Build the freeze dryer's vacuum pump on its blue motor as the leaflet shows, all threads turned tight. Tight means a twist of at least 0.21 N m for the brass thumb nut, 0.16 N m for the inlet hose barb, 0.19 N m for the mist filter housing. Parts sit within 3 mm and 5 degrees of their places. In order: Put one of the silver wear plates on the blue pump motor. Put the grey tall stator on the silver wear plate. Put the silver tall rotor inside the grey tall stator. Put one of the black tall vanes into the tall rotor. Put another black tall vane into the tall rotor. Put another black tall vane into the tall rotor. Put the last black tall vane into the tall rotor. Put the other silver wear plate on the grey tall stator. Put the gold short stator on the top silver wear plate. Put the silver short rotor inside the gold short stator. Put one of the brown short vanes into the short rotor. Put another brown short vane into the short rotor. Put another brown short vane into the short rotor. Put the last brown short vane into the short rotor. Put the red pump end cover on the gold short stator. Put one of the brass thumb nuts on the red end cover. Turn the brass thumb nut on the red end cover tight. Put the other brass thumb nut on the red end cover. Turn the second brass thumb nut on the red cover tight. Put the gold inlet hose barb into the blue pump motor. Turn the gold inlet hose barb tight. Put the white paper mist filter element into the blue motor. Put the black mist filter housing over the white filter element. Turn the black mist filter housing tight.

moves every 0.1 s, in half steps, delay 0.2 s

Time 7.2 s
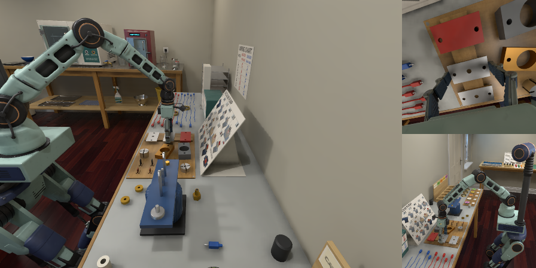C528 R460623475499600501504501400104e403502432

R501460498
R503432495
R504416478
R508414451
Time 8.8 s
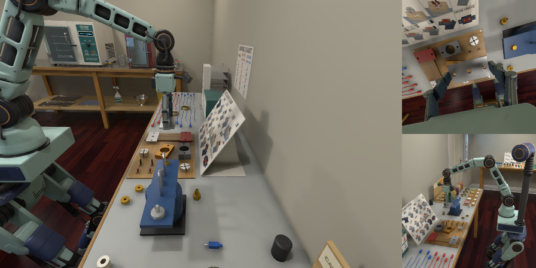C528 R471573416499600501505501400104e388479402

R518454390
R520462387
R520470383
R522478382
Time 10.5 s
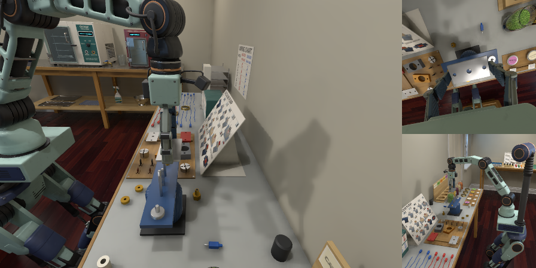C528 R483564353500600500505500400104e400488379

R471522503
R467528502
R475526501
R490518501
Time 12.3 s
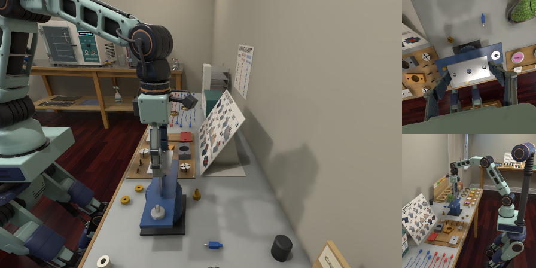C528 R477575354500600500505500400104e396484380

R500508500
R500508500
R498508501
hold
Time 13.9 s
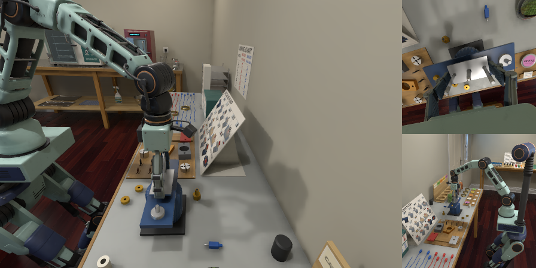C528 R477593354499600500504500400104e401488379

hold
R498514501501500502510
R498514501501500502509
hold
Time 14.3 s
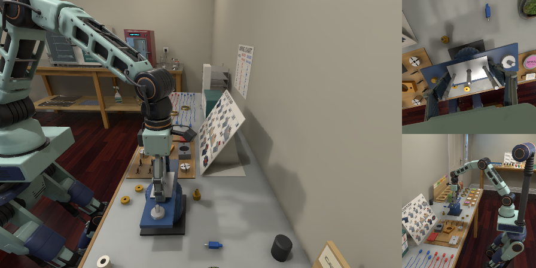C528 R477595354500600501504501400104e401489379

R498508501
R498504501
R498494501
R500476500
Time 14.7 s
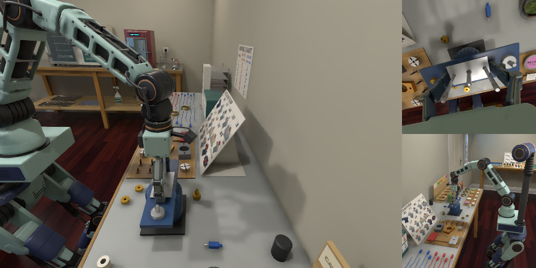C528 R477596354499600501504501400113e402489379

R500444500
R500416500
R500400500
R500402506
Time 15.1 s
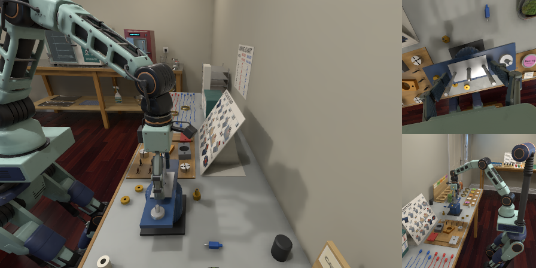C528 R477590354499600501504501400114e400488379

R503418524
R505446549
R506472580500498500500
R508486606500496500500
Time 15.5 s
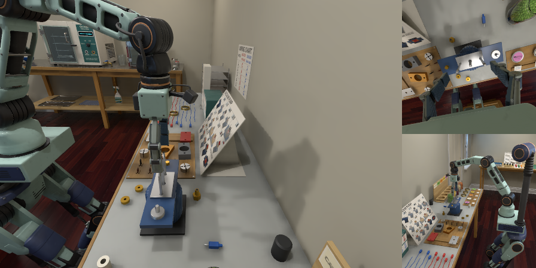C528 R477570356500600501504501400114e395484381

R508490621
R509492625501496502500
R510498627
R511508624500496500500
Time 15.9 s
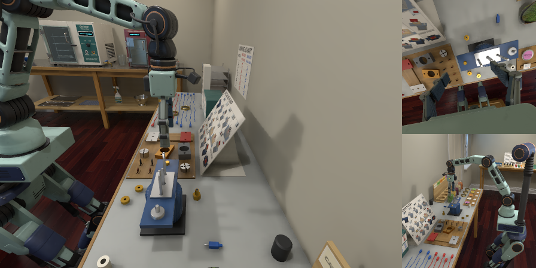C528 R478565377500600500506500400114e393481388

R511530618
R511554610502496499500
R510576595
R510588587502496499500
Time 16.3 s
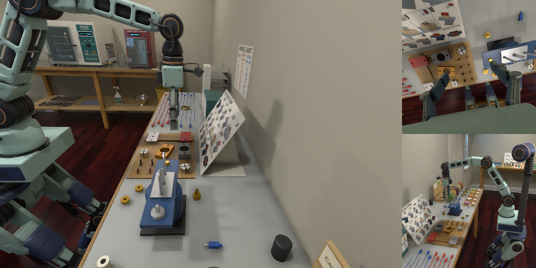C528 R480567404499600500508500400114e394483397

R511594582
R510594581500496500500
R509592577
R509590569501498498500
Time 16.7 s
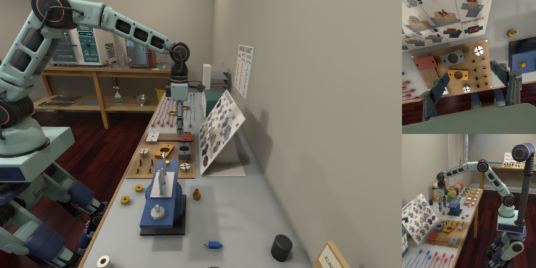C528 R482586424499600500511500401114e401489405

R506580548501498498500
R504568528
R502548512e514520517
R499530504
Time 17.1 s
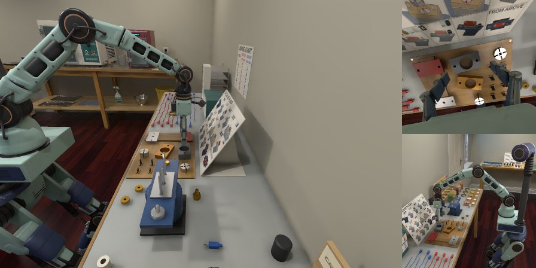C528 R483605439498600500513500401114e409498413

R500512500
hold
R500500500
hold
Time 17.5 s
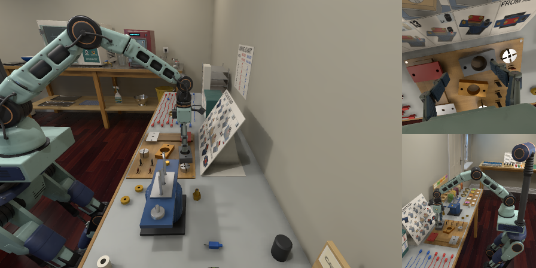C528 R483613440499600500513500401114e411502416

R499500498
R502500493
R504500484500498500500
R507500475
R508500470500496500500
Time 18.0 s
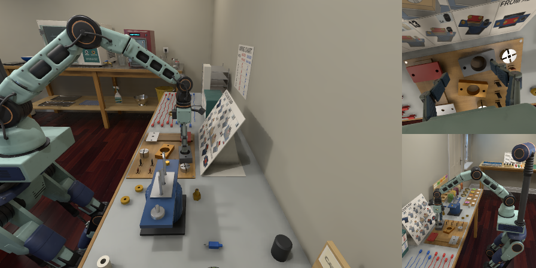C528 R484613440499600500513500401114e411501415

R507500475
R504500484
R502498493
hold
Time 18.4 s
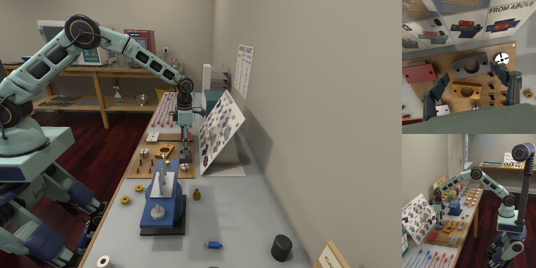C528 R485613434499600500515500401114e412501412

R500500500
hold
R500502500
R500510500
R500520500
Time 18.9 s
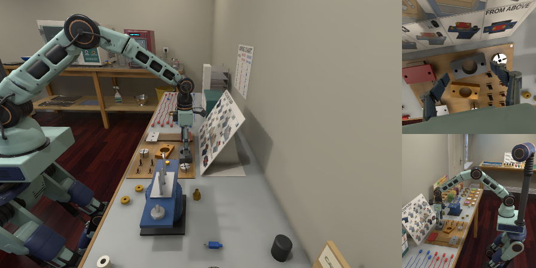C528 R485613433499600500515500401114e412501412

R500530500
R500534500
R500528500
R498522501
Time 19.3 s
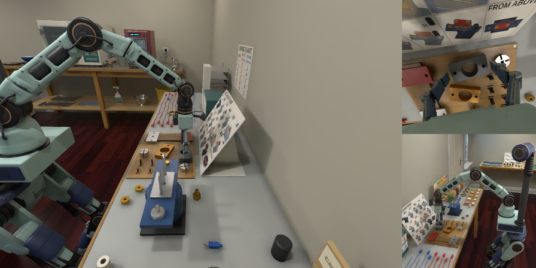C528 R485618433499600500515500401114e413503412

hold
R500502500500498500482
R500500500
hold
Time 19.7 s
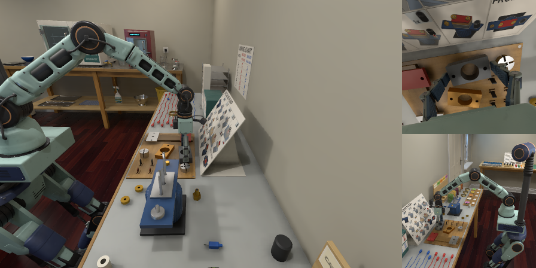C528 R485622433499600500515500401114e415505413

hold
hold
hold
R500498500
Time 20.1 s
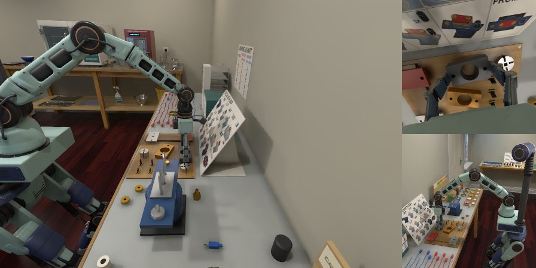C528 R485622433499600500516500401104e415505413

R500488500
R502472499
R503438497
R501410489502502499500
R497392470
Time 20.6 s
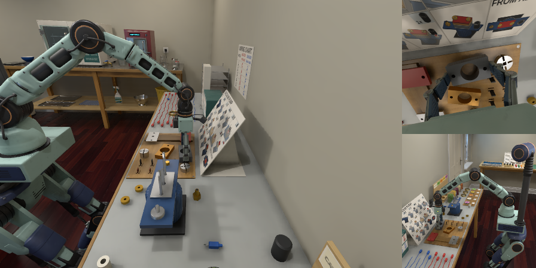C528 R485619433498600500516500401104e414504412

R494390445500502500500
R490394426500504500500
R487406418500504500500
R488408414500504500500
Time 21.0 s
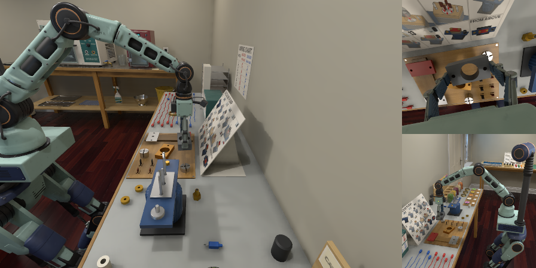C528 R485597425499600501515501401104e407495408

R488410414500504500500
R487414412498506501500
R488418405498506501500
R487430397
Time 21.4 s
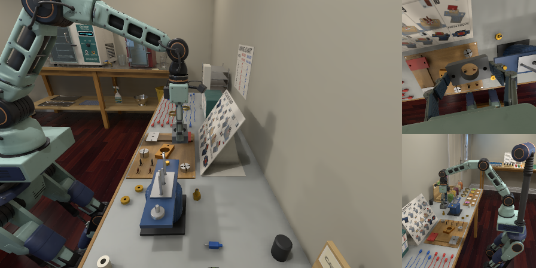C528 R482578406499600501511501401104e399486399

R485442390500504500500
R486458387500506500500
R487470383
R486482385498504499500
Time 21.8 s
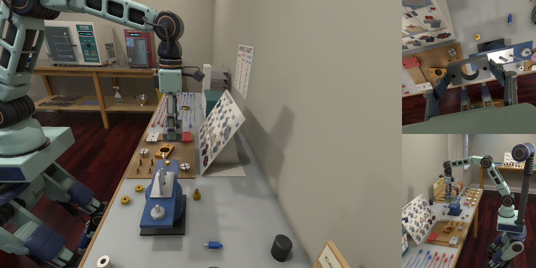C528 R480565383499600501508501400104e394482391

R487492395498504499500
R488504420
R491516444500502500500
R497518470
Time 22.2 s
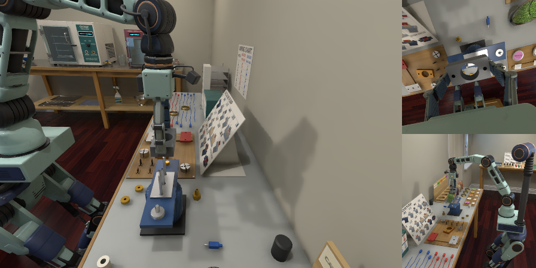C528 R477563359499600500505500400104e394482383

R498516488
R498506499
R498498501
hold
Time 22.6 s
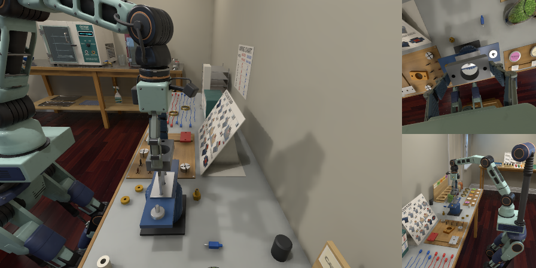C528 R477568353499600501505501400104e395484380

hold
hold
hold
R498492501
hold
R499492502
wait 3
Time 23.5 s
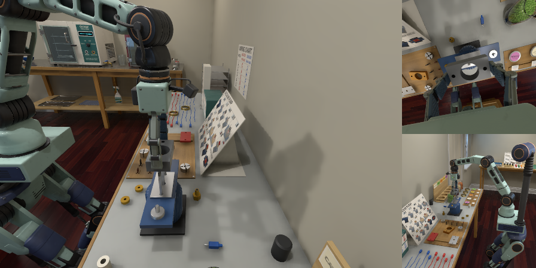C528 R477568353499600501505501400104e395484380

R498496499
R496500499
R496504499
R498504501498500501500
R500504500
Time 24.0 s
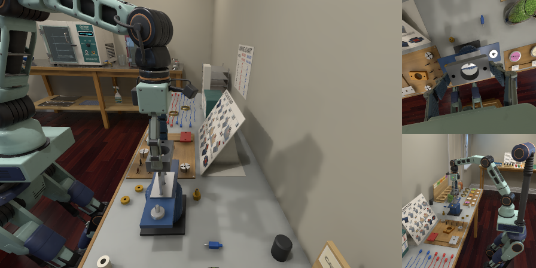C528 R476569354499600501505501400104e395484380

R500504500
R498504501
R498504501
R498504501
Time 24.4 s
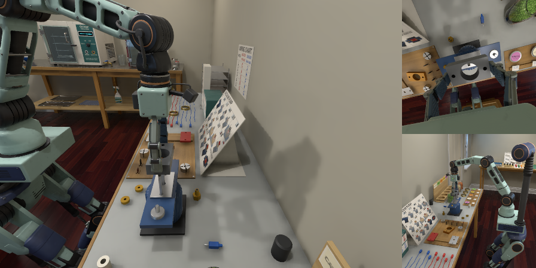C528 R476571353499600500505500400104e395484380

R498504501
R498504501
R498504501
R498504501
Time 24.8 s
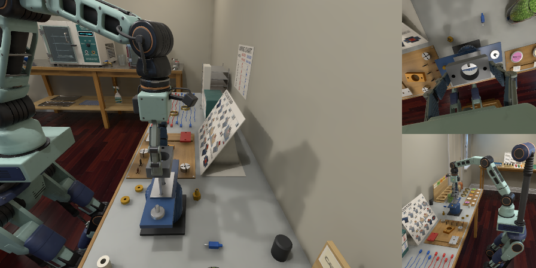C528 R476573353499600500505500400104e395484380

hold
R500494500500500500500
R500494500502500501500
hold
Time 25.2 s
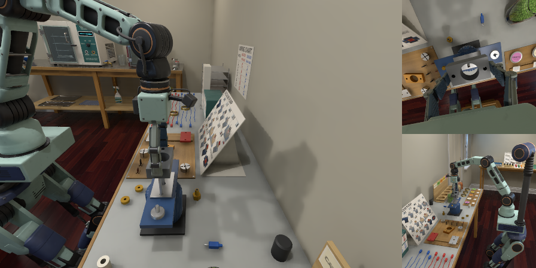C528 R476574354499600498505498400104e395484381

hold
hold
hold
hold
R498492501502500499500
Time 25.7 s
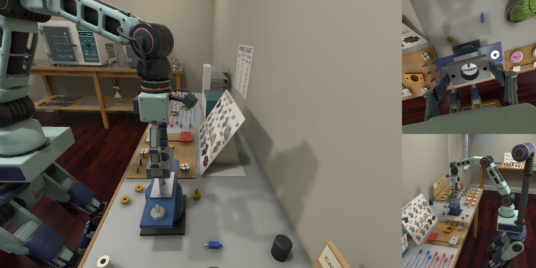C528 R476574354499600499505499400104e396484380

hold
hold
R499498502
R499500502
R498502501
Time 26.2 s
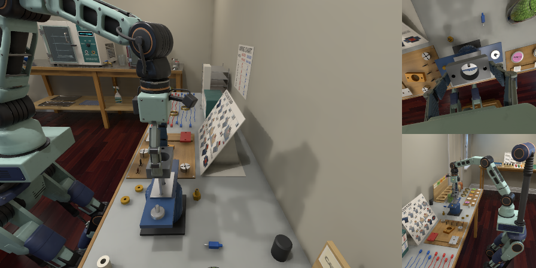C528 R476574354499600500505500400104e395484380

R500504500
hold
R500494500500500500500
R500494500502500499500
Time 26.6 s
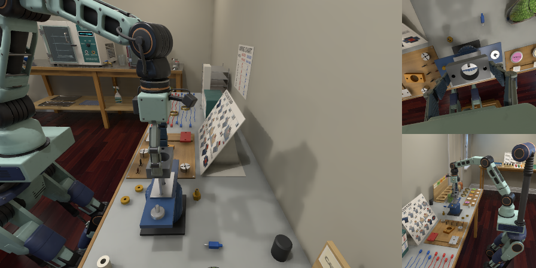C528 R476574354499600499505499400104e395484381

hold
hold
hold
hold
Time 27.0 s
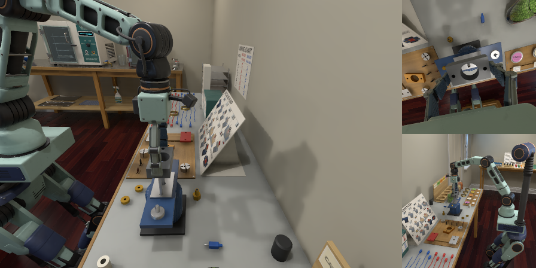C528 R476574354499600499505499400104e395484380

hold
R500492500502500501500
R500490500
R500494500
R498498501
R498500501
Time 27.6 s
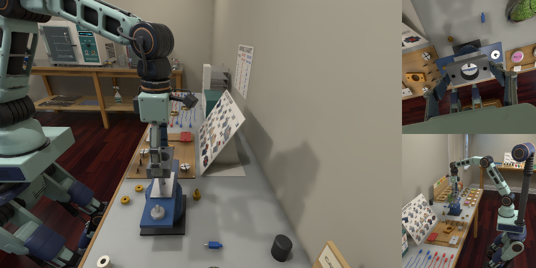C528 R476573354498600500505500400104e396484380

R500500500
hold
hold
hold
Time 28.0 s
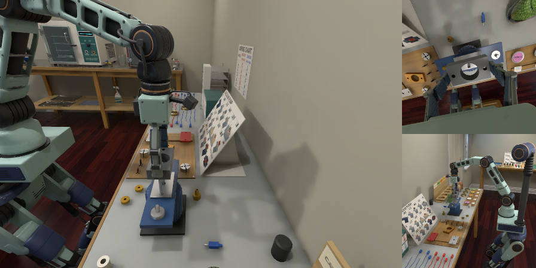C528 R476575354499600500505500400104e396485380

R498502501
R498514501
R498526501
R498534501
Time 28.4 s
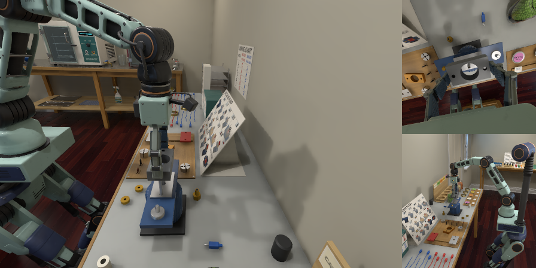C528 R476576354498600500504500400104e396485380

R498540501
R498538501
R498534501
R498526501
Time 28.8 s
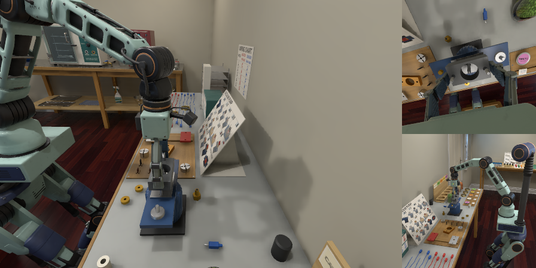C528 R476585354499600500505500400104e398486380

R498516501
R498508501
R498510501
R498516501500500500510
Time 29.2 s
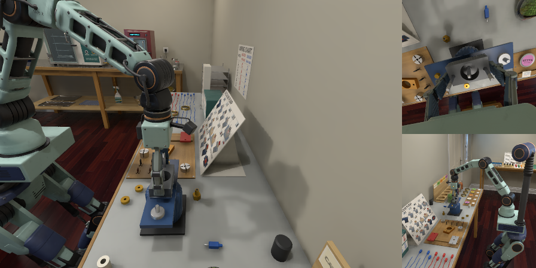C528 R476590354499600500505500400104e400487379

R498516501500500500509
hold
hold
R500496500
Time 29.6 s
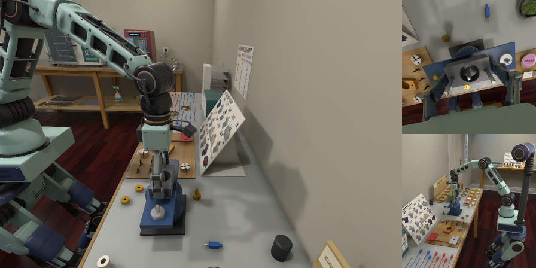C528 R476592354499600500505500400114e400488379

R500486500
R500470500
R500440500
R501418502
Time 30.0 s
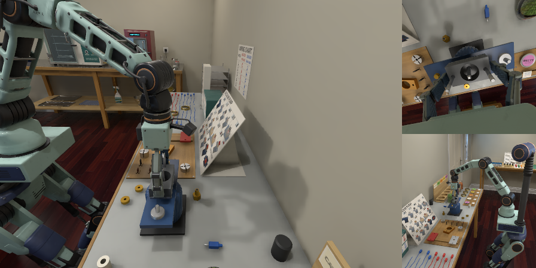C528 R476590354499600500505500400114e400488379

R498412507500502500500
R496420514500506500500
R486446538500518500500
R476474564501532502500
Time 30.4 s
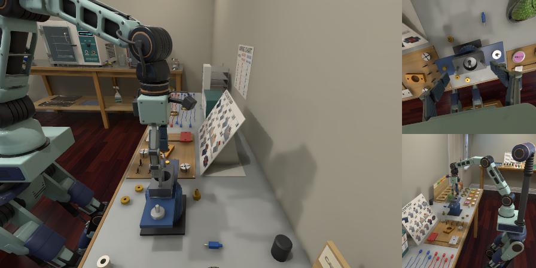C528 R476573355500600500503500400114e395484380

R464494593501544502500
R458508607500552500500
R453520613500558500500
R451530611501558502460
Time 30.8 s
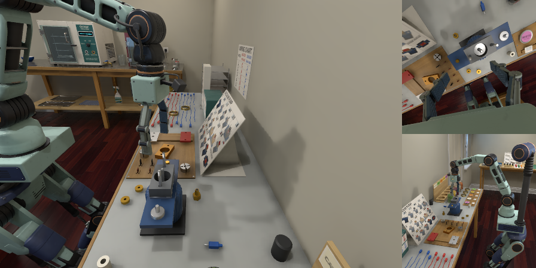C528 R470568370499600500477500403114e388479387

R449542608501558502460
R448550604502560499460
R449558599502560499460
R450562595502558501463
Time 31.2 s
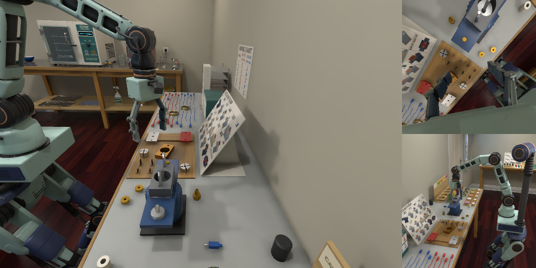C528 R458576395499600499437499423096e378474395

R448566597501558502500
R448566596500558500500
R449566593502556499500
R454566583502550499500
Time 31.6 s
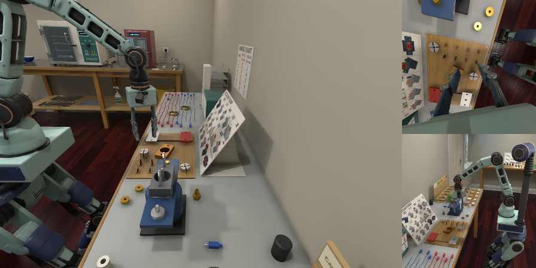C528 R447590415499600499410499457053e374473401

R470564557502536499500
R480562536502522501500
R492548515502510501500
R497530505500504500500
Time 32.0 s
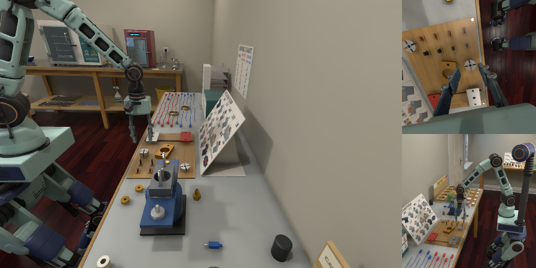C528 R438604431499600500401499488053e376475409

R498514501
hold
hold
hold
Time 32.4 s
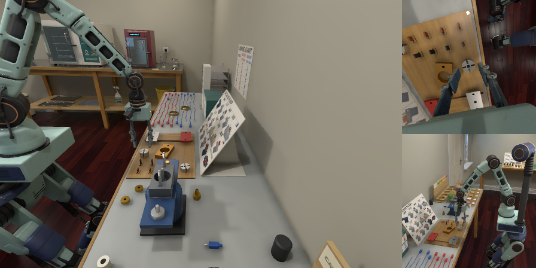C528 R437610432499600500400499492053e380477412

hold
hold
R502500499
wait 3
R500508500
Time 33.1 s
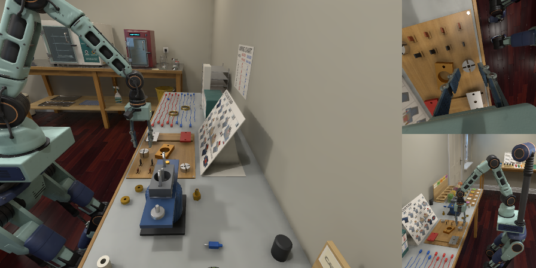C528 R437610432499600500400499491053e380477412

R500518500
R501526502
R502528501501500498500
R500524500
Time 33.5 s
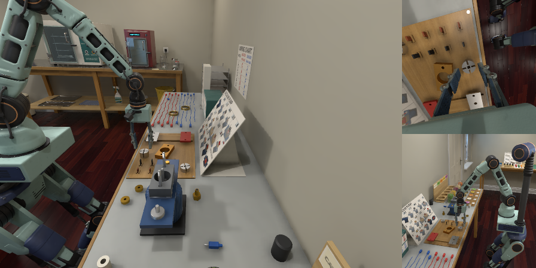C528 R437613432499600500400499491053e381478413

R499518498
hold
R500502500500500500483
hold
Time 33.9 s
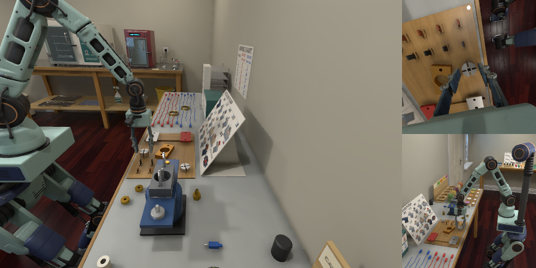C528 R437617432500600500400500491053e384480414

hold
hold
R500498500
R500488500
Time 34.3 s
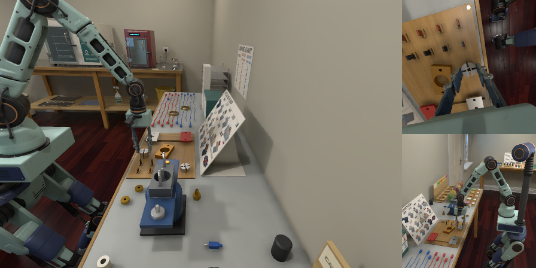C528 R437617432500600500400500491041e384480414

R500470500500500500493
R503442497500500500504
R507420488
R517410466
